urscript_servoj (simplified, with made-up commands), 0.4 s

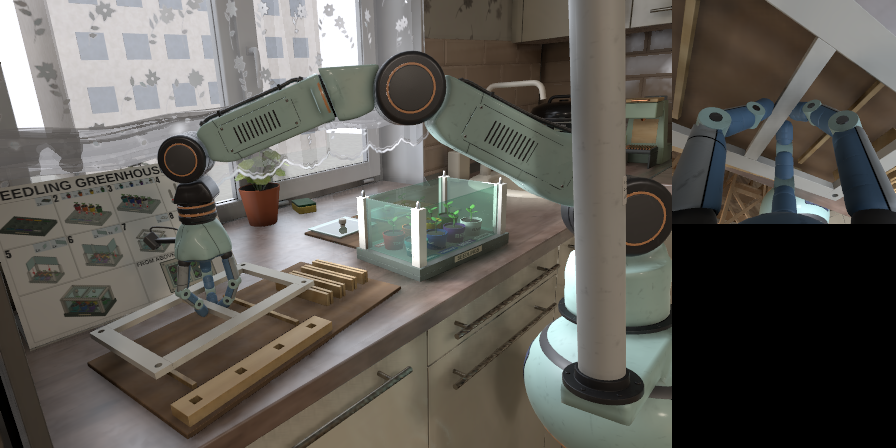R joints -47 48 57 -4 72 130, 441 471 63, 0 0 -100, 14 -99 0, 15, tips 0 -19 147, 11 7 146, -12 7 146. Torso joints 304. Base. Camera -236 773 397, 72 -63 -28, -67 -74 -7
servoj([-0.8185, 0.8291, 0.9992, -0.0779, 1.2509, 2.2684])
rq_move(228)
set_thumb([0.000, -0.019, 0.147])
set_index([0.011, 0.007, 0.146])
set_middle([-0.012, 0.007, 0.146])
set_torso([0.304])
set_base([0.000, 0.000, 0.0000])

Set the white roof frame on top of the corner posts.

servoj([-0.7409, 0.5901, 1.2638, -0.0736, 1.2183, 2.2252])
rq_move(255)
set_thumb([0.000, -0.003, 0.139])
set_index([0.010, -0.003, 0.143])
set_middle([-0.009, -0.004, 0.142])
